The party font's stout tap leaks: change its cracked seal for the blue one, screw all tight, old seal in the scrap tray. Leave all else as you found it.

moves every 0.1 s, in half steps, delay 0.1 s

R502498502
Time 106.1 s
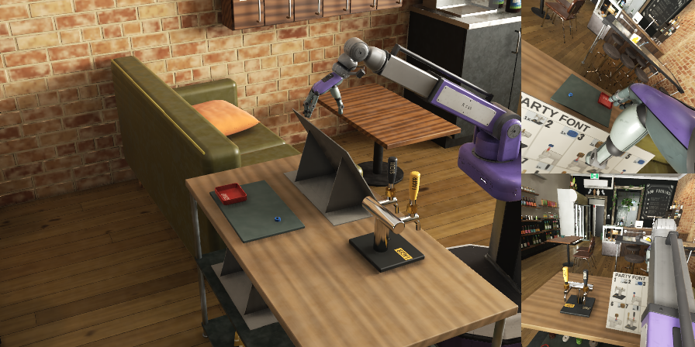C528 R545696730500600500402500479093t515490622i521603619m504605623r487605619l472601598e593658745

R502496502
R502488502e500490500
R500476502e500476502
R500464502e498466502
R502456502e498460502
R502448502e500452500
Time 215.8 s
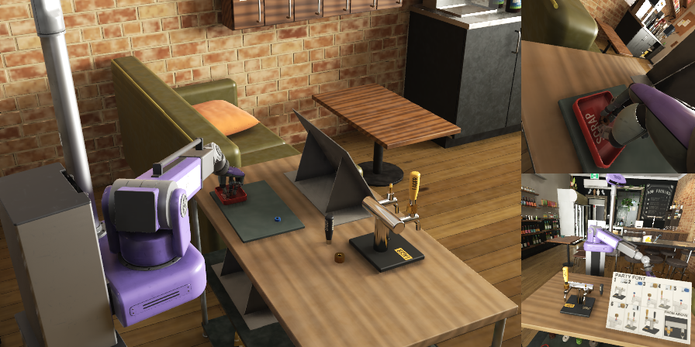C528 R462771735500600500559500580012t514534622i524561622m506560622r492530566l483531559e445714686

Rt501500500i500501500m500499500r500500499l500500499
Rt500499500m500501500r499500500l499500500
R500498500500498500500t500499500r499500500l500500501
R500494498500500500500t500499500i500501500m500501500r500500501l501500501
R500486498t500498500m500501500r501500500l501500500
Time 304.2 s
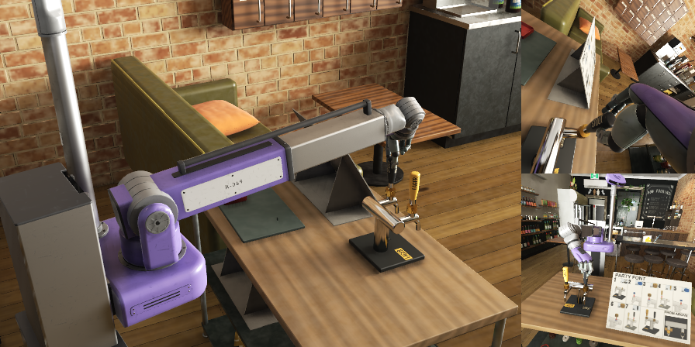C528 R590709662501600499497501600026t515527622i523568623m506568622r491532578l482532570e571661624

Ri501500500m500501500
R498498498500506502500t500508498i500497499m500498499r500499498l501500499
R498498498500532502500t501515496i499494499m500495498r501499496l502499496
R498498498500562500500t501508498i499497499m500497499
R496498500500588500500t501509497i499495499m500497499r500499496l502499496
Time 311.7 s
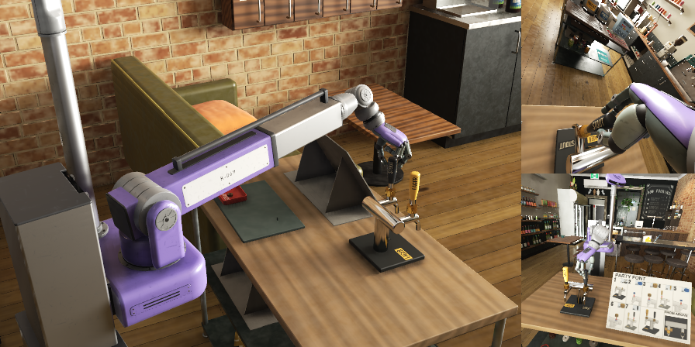C528 R590710662499600499600501495031t514524621i524569623m505570622r493529566l483531558e543662642

R500496496504386500500l500500505
R500496496504388500500t501500500r500501507l500500505
R500496496502386500500r500501506
R502496496502386500500r500501505l499502507
R502496496504388502500
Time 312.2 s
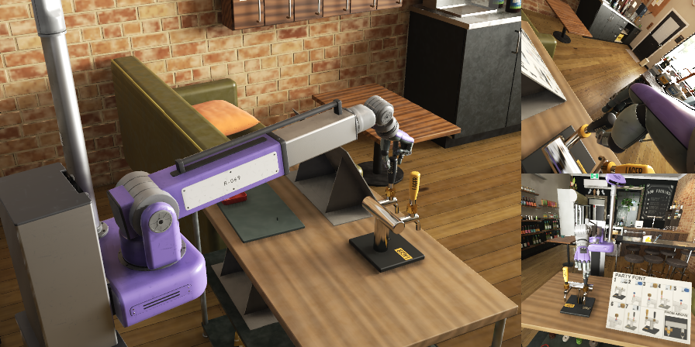C528 R590710662501600498555501583032t515524622i524572623m506571622r492530576l483531565e558662624

R500496496504398502500
R500496498502416502500
R498496498502450502500
R498498498
R498498498500496502500
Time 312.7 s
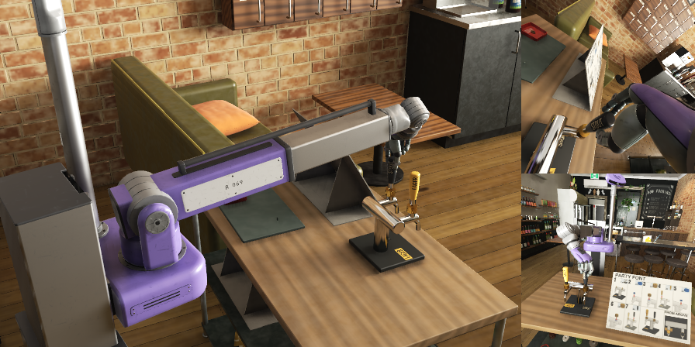C528 R590709662501600500489500599032t515524622i524572623m506571622r492531578l482533570e574662624

Rt500501500i499497500m500499500
Rt500505500i499494500m500496500
Rt500508500i500494500m500492500
Rt500504500i500494499m500496500
Rt500498500i500495499m500496500
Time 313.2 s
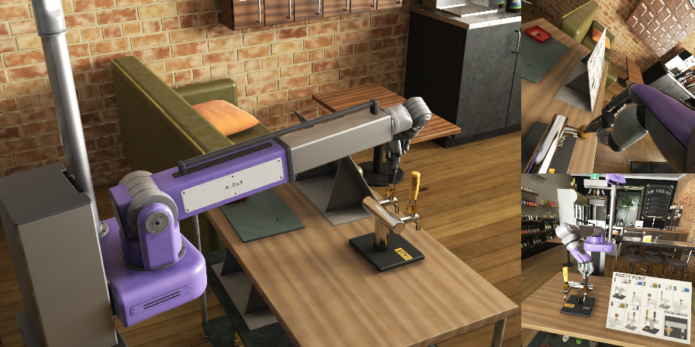C528 R590709661500600500489500599023t515528622i524566623m506565623r492531578l482533570e574662624

Rt501505498
Rt502518494i499492498m499493497r500499497l501499498
Rt503525491i498489498m499490496r500499496l502499496
Rr500499496
Rt503523491i498488497m500490496r500499496l502499496
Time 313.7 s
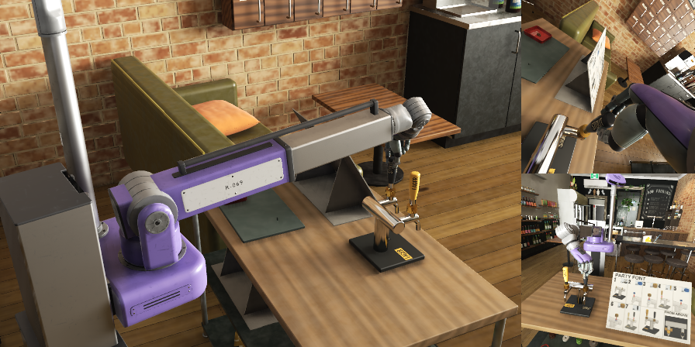C528 R590709661500600500489500599019t515530621i524564623m506563622r492530576l483532567e574662624

Rt503523491i498487497r500499496l501499496
Rt503524490i498487496r500499496l501499496
Rt503525490m500489495r500499496l501499496
Ri498486496r500499496l501500497
Rt504526489m499489495r500499496l500500497
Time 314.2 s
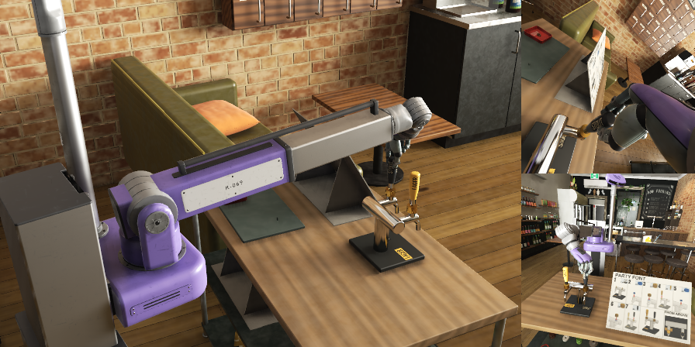C528 R590709661500600500489500599019t515530622i524564623m506563622r492529571l484530561e574662624

Rr500499496
R496496498t504527488m499488495r500500496l500501498
Ri497485496
Rt504529487i497484495m500487494
Rt505530486i497483495m500486494r500501498
hold
Rt505531486r500501498
hold
R496496500500502500500
R496496498500508500500
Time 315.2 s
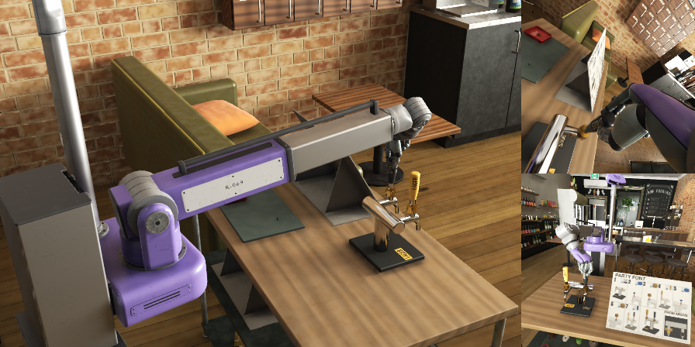C528 R590709661500600500489500599018t514530622i524564623m506563622r493529564l483531557e574662624

R496496498500518500500
R498496500500534500500
R498496500500552500500
R496496500500564500500
R496496500500566500500
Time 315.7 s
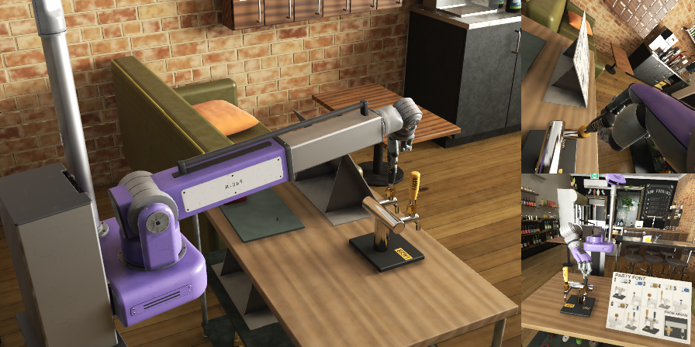C528 R590709661499600499525501597018t514530622i524564623m506563622r493529564l483531557e564662623

R496496500502558498500
R498496500502544498500
R498496500500534498500
R498496500500530500500
R498496500500528500500
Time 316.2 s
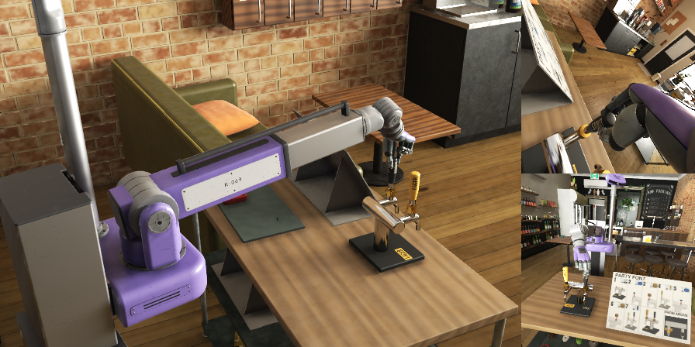C528 R590709661500600500560500580018t513530622i524564623m506563622r493529564l483531557e554662625

R498496500500528498500
R496496500500530498500t507531486m499486493r499500498
R498496500500530500500
R498496500500530500500
R498496500500528500500
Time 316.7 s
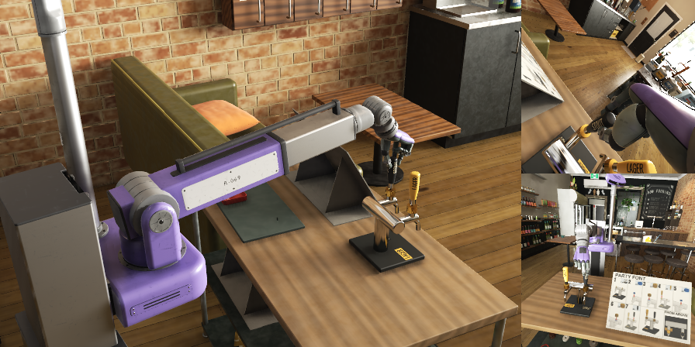C528 R590709661500600500579500561018t513530622i524564623m506563622r492529564l483531556e549662629

R498496500500528498500
R498496500500530498500
R498496500500530500500
R498496498500530500500t510531486m499485493
R500496498500530500500
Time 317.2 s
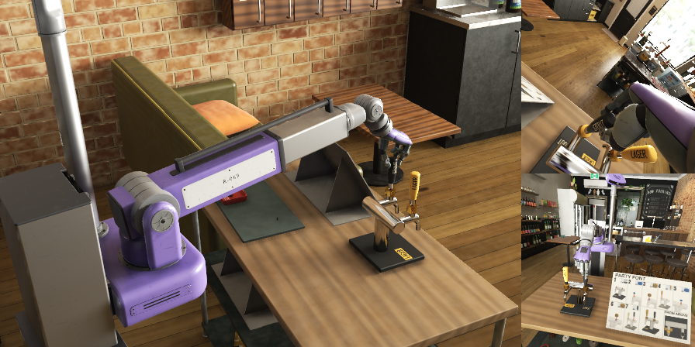C528 R590710662500600500591500542018t511530621i524563623m506564622r492529564l483531556e545662632

R500496498500530500500
R500496498500524500500
R498496498500518498500
R498496498500512498500t513531485i497483494
R500496498500510500500
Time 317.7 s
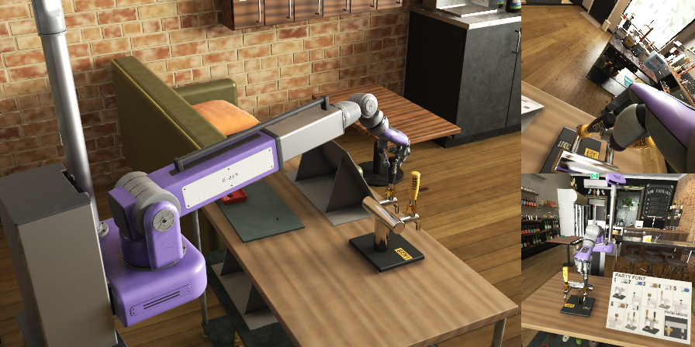C528 R590710662500600500598500522017t510531621i524563623m505563622r492529564l483531556e543662637

R500496498500510500500
R498496498500512500500
R498496498500512500500
R500496498500510500500t515530485
R500496498500510500500
